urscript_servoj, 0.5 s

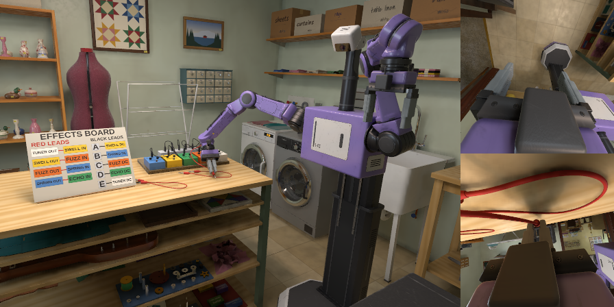R joints 129 54 -21 73 51 -90 61, 414 -506 896, 15 73 -67, -98 20 0, 13. L joints 170 -20 -47 93 59 -115 -7, 383 393 1304, 0 0 -100, 0 -100 0, 94. Torso joints 776. Base. Camera 1129 865 1413, -49 -83 -26, -86 50 3
servoj([2.2438, 0.9364, -0.3750, 1.2658, 0.8919, -1.5662, 1.0692]) # right
rq_move(221) # right
servoj([2.9620, -0.3484, -0.8141, 1.6319, 1.0336, -2.0048, -0.1172]) # left
rq_move(0) # left
set_torso([0.776])
set_base([0.000, 0.000, 0.0000])

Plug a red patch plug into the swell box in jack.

servoj([2.4650, 0.6365, -0.6108, 1.3619, 0.8119, -1.4235, 1.1935]) # right
rq_move(255) # right
servoj([2.9606, -0.3473, -0.8140, 1.6305, 1.0337, -2.0046, -0.1169]) # left
